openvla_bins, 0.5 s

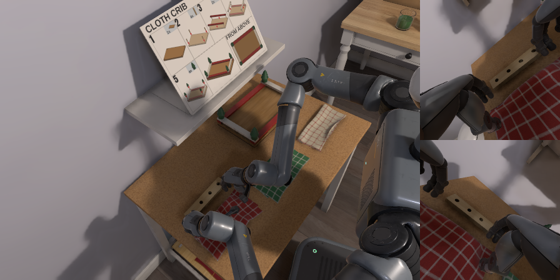R 89 188 1149, 11 64 76, -76 -44 48, 45, tips 16 16 123, 26 77 125, 6 77 124, -13 40 67. L -32 308 1066, 10 65 75, 76 43 -48, 44, tips 17 -16 124, 26 -77 124, 6 -77 124, -13 -40 66. Base. Camera 1058, -9 -63 -77

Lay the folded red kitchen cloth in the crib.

128 140 142 128 128 128 118 128 128 128 128 128 128 128 128 128 128 128 128 129 139 143 128 128 128 118 128 128 128 128 128 128 128 128 128 128 128 128 128 128 128
